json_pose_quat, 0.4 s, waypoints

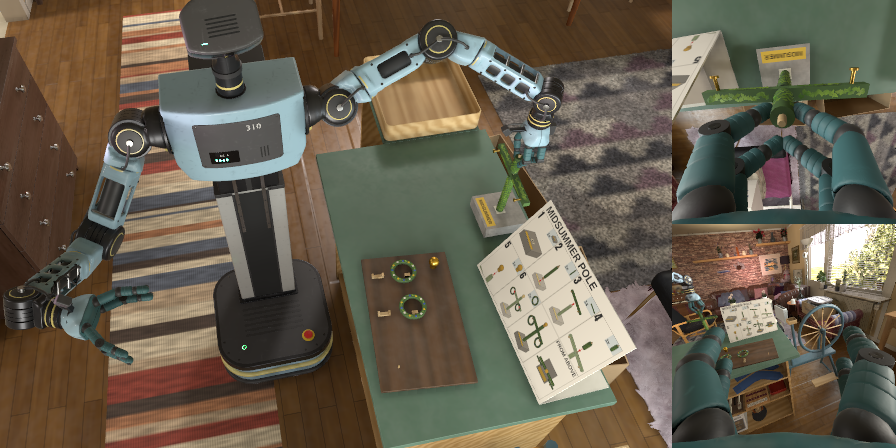R 514 -236 426, 33 94 -7, 93 -34 -11, 112, tips 19 -66 131, 19 66 131, -19 66 131, -19 -66 131. L 150 765 271, 0 -1 -100, -99 13 0, 16, tips 19 15 131, 19 -17 131, -19 -6 127, -19 5 127. Base. Camera 1091 53 1444, -58 11 -81, 21 98 -1
{"right": {"position": [0.514, -0.236, 0.426], "rotation": [0.422, -0.621, -0.390, -0.533], "gripper": 0.112, "thumb": [0.019, -0.066, 0.131], "index": [0.019, 0.066, 0.131], "middle": [-0.019, 0.066, 0.131], "ring": [-0.019, -0.066, 0.131]}, "left": {"position": [0.150, 0.765, 0.271], "rotation": [0.000, 0.661, -0.751, 0.003], "gripper": 0.016, "thumb": [0.019, 0.015, 0.131], "index": [0.019, -0.017, 0.131], "middle": [-0.019, -0.006, 0.127], "ring": [-0.019, 0.005, 0.127]}, "base": [0.000, 0.000, 0.000]}

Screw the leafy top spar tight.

{"right": {"position": [0.514, -0.237, 0.426]}, "left": {"position": [0.166, 0.753, 0.271], "rotation": [0.003, 0.185, -0.983, 0.004], "gripper": 0.000, "thumb": [0.019, 0.005, 0.127], "index": [0.019, 0.000, 0.124], "middle": [-0.019, -0.002, 0.125], "ring": [-0.019, 0.001, 0.125]}}
